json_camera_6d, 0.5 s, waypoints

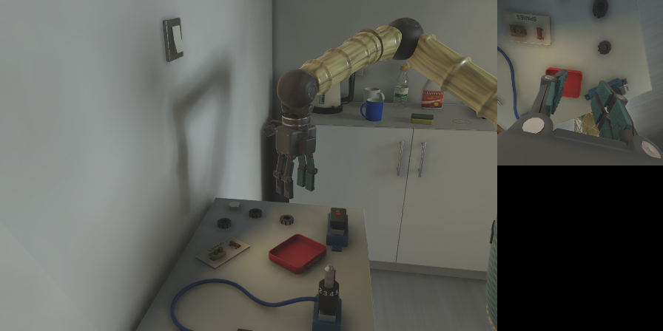R 111 46 996, 3 92 38, 81 -24 53, 54. Camera 1391, -3 -92 -39
{"arm": {"position": [0.111, 0.046, 0.996], "rotation": [-0.584, -0.293, 0.757, 0.811, -0.244, 0.532], "gripper": 0.054}}

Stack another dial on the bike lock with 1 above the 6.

{"arm": {"position": [0.103, 0.093, 1.114], "rotation": [-0.031, -0.381, 0.924, 0.999, -0.040, 0.017], "gripper": 0.054}}
